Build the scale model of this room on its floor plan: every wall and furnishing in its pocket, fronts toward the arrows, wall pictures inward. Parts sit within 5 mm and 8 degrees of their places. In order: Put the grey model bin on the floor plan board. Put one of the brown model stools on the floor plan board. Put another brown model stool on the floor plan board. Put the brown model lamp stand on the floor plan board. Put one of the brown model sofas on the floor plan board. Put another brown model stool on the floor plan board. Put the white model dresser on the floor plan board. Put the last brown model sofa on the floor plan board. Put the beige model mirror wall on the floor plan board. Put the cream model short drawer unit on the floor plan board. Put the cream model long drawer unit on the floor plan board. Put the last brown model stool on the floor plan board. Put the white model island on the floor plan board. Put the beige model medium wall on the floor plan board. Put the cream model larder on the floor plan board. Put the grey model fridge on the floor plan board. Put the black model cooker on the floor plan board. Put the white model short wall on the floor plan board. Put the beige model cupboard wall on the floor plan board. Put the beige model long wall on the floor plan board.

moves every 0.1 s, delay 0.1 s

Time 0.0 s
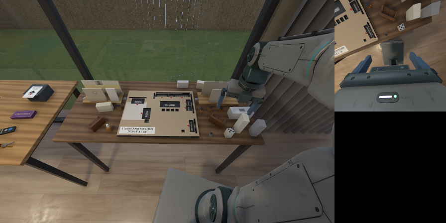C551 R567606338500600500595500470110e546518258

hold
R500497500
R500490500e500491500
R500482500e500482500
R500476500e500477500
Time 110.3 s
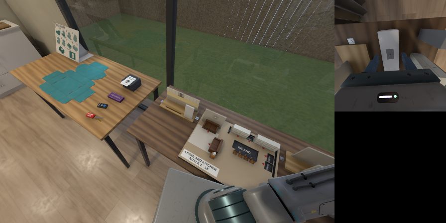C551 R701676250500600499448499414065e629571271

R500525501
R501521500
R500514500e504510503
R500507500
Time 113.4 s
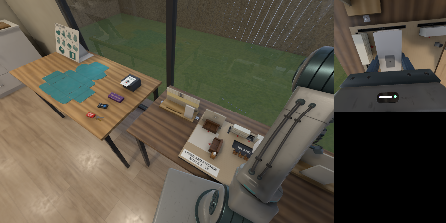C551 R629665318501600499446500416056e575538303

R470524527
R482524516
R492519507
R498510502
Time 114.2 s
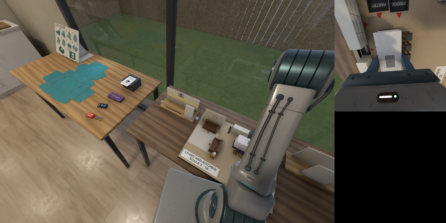C551 R615677330501600500446500416056e572544313

R500510500
R500511500
R500509500
R500507499
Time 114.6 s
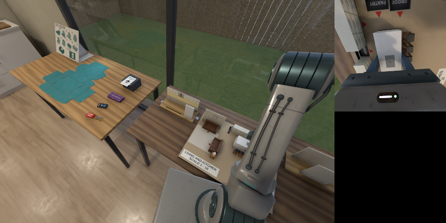C551 R615681330501600499446500416056e574546314

R500505500
R500503500
hold
hold
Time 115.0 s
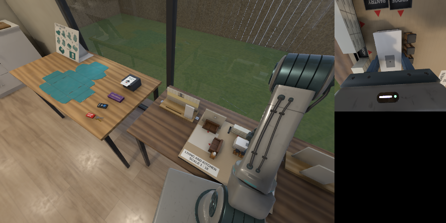C551 R615683330500600500446500416056e575547315

hold
R500500500500500500510
R500500500500500500505
hold
hold
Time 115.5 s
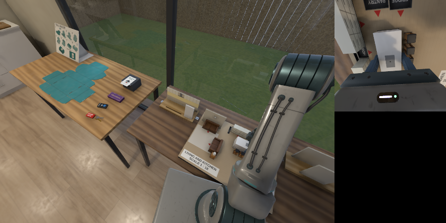C551 R615683330500600500446500416061e575547315

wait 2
R500491500
R500482500
R501476499
R505475497
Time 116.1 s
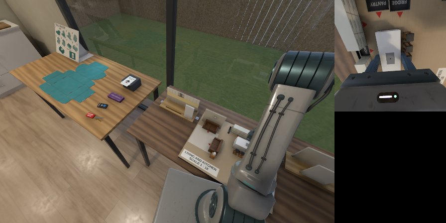C551 R615678330500600500446500416061e573545314

R515475492
R526476486
R538478480
R546481476500500500488
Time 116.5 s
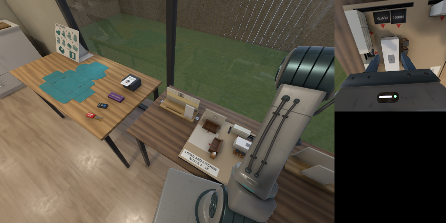C551 R625667325500600500446500416061e573540307

R551483474
R551484473500500500481
R551486473e524508493
R551487473500500500488
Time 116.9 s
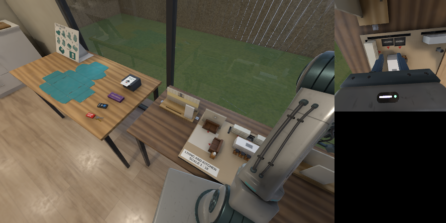C551 R647660314500600500446500416037e583541302

R550490474
R550491473
R551494473
R550496473
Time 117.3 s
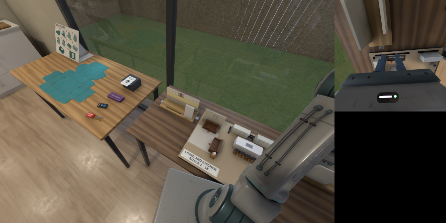C551 R668656302500600500446500416025e596547299

R548499475
R543500477
R531501483
R519501489
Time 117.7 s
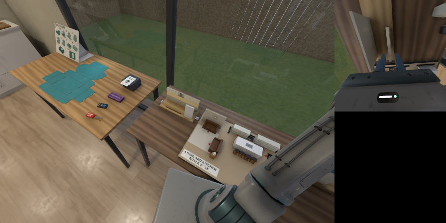C551 R685656292500600499446499416025e608555294

R509500496
hold
hold
hold
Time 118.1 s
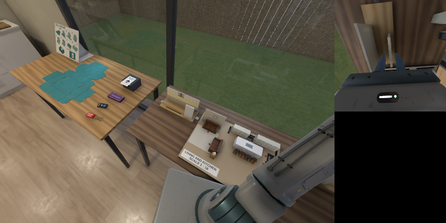C551 R688656291500600499446500416025e610556293

R500500500
R500502500
R500509500
R500517500
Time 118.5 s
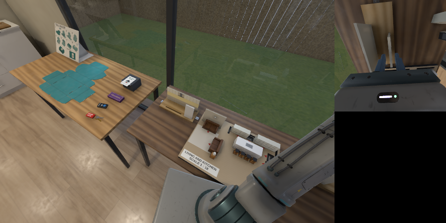C551 R688657291500600499446500416025e610557294

R500524500
R500528500
R500525500
R500519500
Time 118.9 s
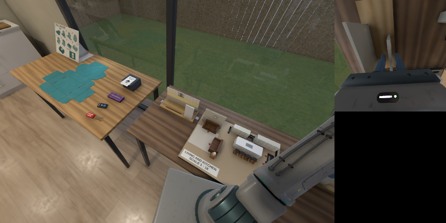C551 R688668291500600499446499416025e614562294

R500511501
R500506500
R500502500
hold
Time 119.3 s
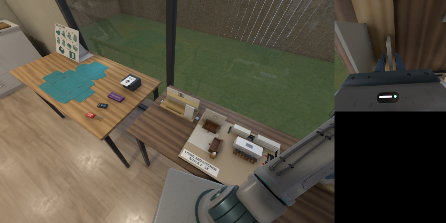C551 R688671291500600499446500416025e615564295

R500499500500500500475
hold
hold
hold
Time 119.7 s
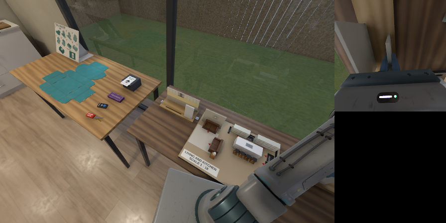C551 R688671291500600499446500416007e615563295

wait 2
R500492500
R499484500
R498479500500499500500
R495480499500497500500
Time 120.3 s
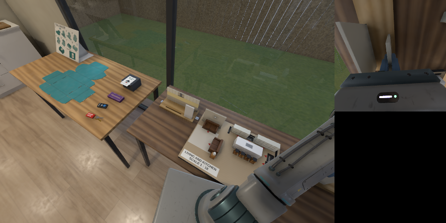C551 R688667291500600499446500416007e613561294

R485482496500490500500
R473484492500481500500
R461486488500473500500
R453488486500467500500
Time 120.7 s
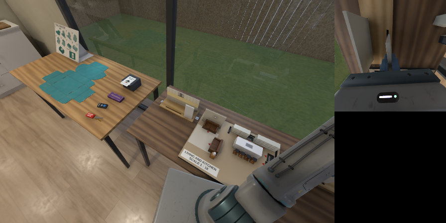C551 R680660289501600500463500407007e605549290

R449491484500464500500
R448492484499463501500
R448494484499463501500
R448495483500463501500
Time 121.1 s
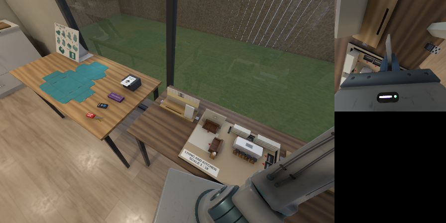C551 R658656283500600499515499401007e593535281

R447496483500463500500
R448496483500464500500
R451497484500466501500
R456498485500469501500
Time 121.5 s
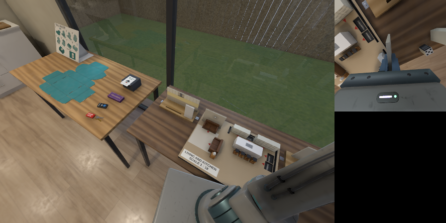C551 R639655277501600500558499419007e583528272

R468499490499477501500
R479500494499485500500
R491500497500493500500
hold
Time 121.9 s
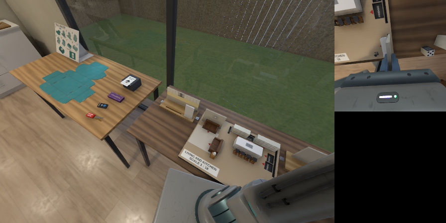C551 R625654272500600499583500444007e575523266

hold
hold
hold
R500500500
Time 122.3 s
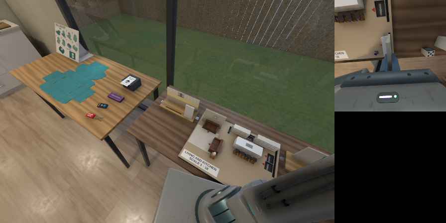C551 R624654272500600500584500445007e574523266

R500503500
R499507500499500500500
R500515499
R500523500
R500526500
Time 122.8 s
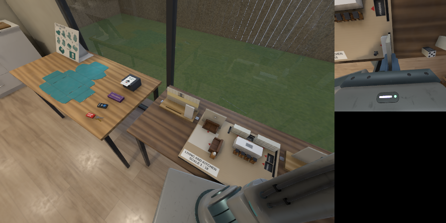C551 R624659271500600499584499445007e580526268

R500523500
R499517500
R499512500
R500509500
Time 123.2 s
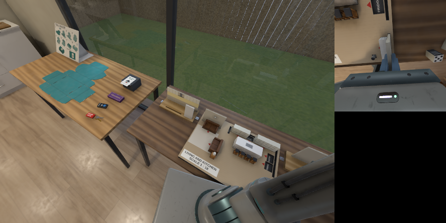C551 R624668272500600499584499445007e587529270

R500507500
R500504500
hold
hold
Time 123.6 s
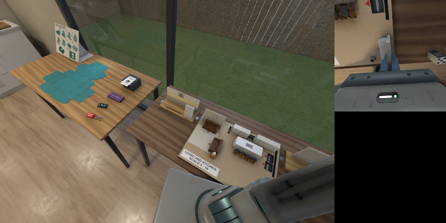C551 R624670272500600499584499445007e589530270

R500501500500500501510
R500501500500500501506
hold
R500500500
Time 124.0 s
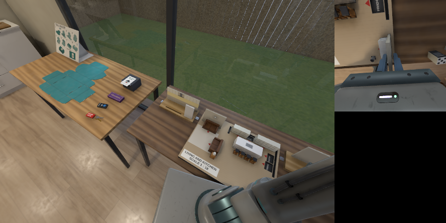C551 R624670272499600499584500445013e590531270

hold
hold
R500490500
R500479500
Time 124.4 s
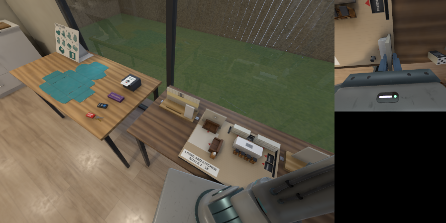C551 R624670272499600499584500445013e588530270

R500465500
R500458499
R502458499
R505465497
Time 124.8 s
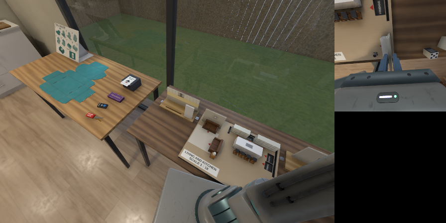C551 R624655271499600499584500445013e573523265

R515475489500501500500
R526485481500502500503
R539494472500504500500
R548501467500505500515
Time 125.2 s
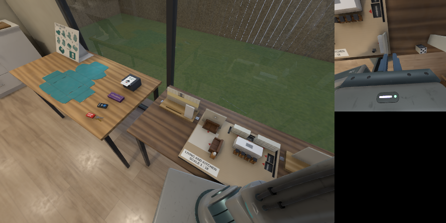C551 R632645266500600499583500444016e574523263

R552507463500505500500
R552511462500505500516
R552513462500505499500
R551515463500504499500
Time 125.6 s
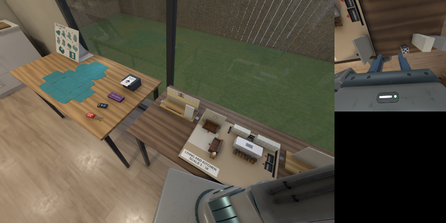C551 R653649250499600499578501438047e593531261

R548516465500504499500
R544516469500504499500
R533513477500503499500
R520510486500502499500
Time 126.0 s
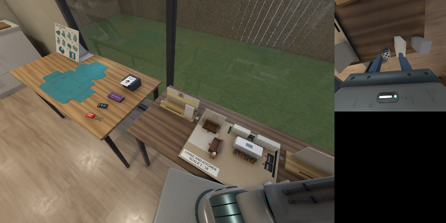C551 R672655236499600500574500433047e608542256

R509506494
hold
hold
hold
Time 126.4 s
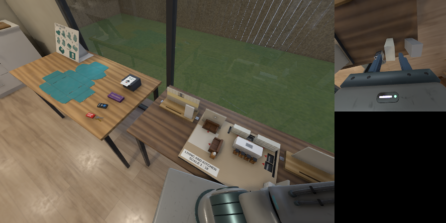C551 R676657233500600500574500432047e610544255

hold
hold
hold
hold
R500507500
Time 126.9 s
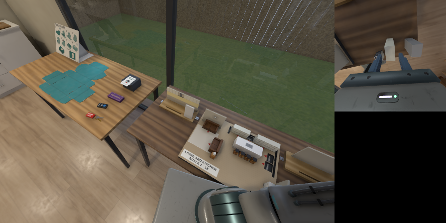C551 R676657233500600500574500432047e610544255

R500516500
R500523500
R500525500
R500522500
